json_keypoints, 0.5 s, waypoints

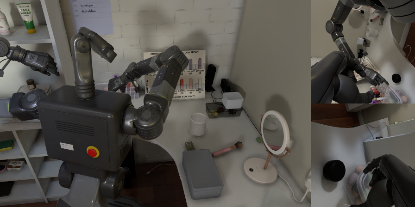R 501 117 101, 40 32 -86, -63 78 -1, 49, tips 15 3 124, 15 91 125, 6 44 74, -10 40 66, -21 39 59. L 240 283 351, 59 -11 -80, 4 99 -10, 20, tips 15 -22 125, 16 -71 126, 6 -43 74, -10 -40 66, -21 -39 59. Base. Camera -565 -414 862, 79 21 -58, 26 -97 -1
{"right": {"points": [452.7, 78.6, 204.0, 522.9, 89.7, 101.3, 479.6, 143.6, 100.8], "thumb": [14.8, 3.2, 124.4], "index": [15.1, 91.0, 125.0], "middle": [6.3, 43.6, 74.4], "ring": [-9.8, 40.4, 66.0], "little": [-21.3, 39.2, 59.3]}, "left": {"points": [169.1, 295.2, 446.7, 240.6, 302.3, 348.6, 239.1, 262.9, 352.7], "thumb": [15.2, -22.3, 124.7], "index": [15.6, -70.8, 125.8], "middle": [6.1, -43.2, 74.0], "ring": [-10.0, -40.2, 66.3], "little": [-21.3, -39.5, 59.3]}, "base": [0.0, 0.0, 0.000]}

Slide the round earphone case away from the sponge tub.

{"right": {"points": [425.0, 81.5, 168.3, 494.4, 97.6, 65.4, 445.1, 148.8, 64.7], "thumb": [14.9, 1.5, 124.3], "index": [15.2, 91.3, 124.9], "middle": [6.3, 43.5, 73.9], "ring": [-9.9, 40.4, 66.1], "little": [-21.5, 39.2, 59.7]}, "left": {"points": [169.2, 295.4, 446.8, 240.9, 302.7, 348.7, 239.4, 262.9, 352.8], "thumb": [15.3, -22.1, 124.7], "index": [15.5, -70.9, 125.8], "middle": [6.1, -43.1, 74.0], "ring": [-10.1, -40.2, 65.7], "little": [-21.0, -39.4, 59.3]}, "base": [0.0, -0.1, 0.000]}
